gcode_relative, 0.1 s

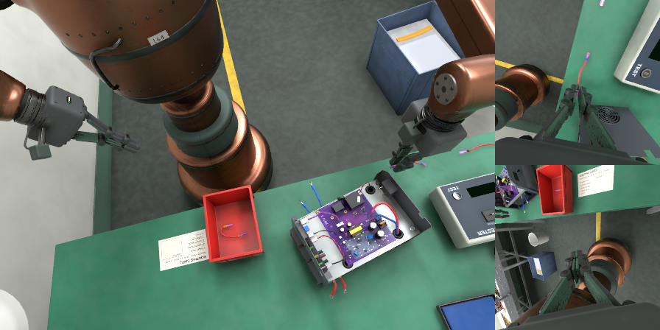R 381 -67 198, 3 47 -88, 21 -86 -45, 0. L 531 517 59, -2 -9 -100, 100 3 -2, 7. Camera 771 214 713, -46 -6 -89, 20 96 -17

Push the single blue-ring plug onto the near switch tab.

T1 G91 G1 X0.0 Y0.0 Z0.0 A0.0 B0.0 C0.0 S0.2
T2 G91 G1 X-3.3 Y-3.7 Z6.5 A-3.7 B0.9 C2.0 S0.4
